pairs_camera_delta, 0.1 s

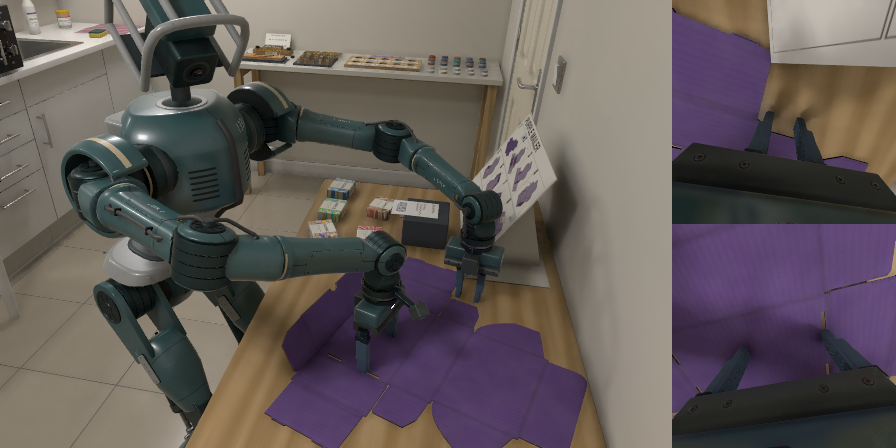R 78 230 988, -1 87 49, -53 42 -74, 100. L 284 149 1138, -1 87 49, 90 22 -37, 29. Base. Camera 706, 1 -87 -50

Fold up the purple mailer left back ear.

R: position x=-1 y=+15 z=+9 rotation rx=+0.5 ry=-0.6 rz=-0.2 | L: position x=+1 y=+4 z=-1 rotation rx=+0.0 ry=+0.0 rz=+0.1 grip=-1
